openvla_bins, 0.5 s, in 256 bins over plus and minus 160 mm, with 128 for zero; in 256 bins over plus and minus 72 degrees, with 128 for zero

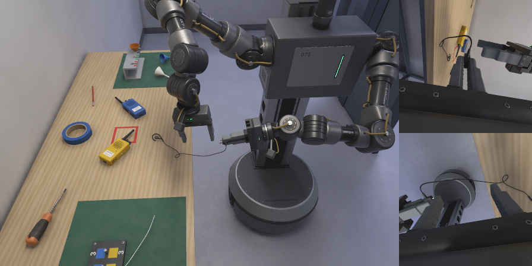R -5 15 948, 20 70 69, -98 7 21, 84. L 93 24 971, -97 19 16, -25 -70 -67, 8. Camera 820, -2 -72 -70

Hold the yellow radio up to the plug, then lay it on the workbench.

35 122 160 131 136 145 194 128 128 128 128 128 128 1
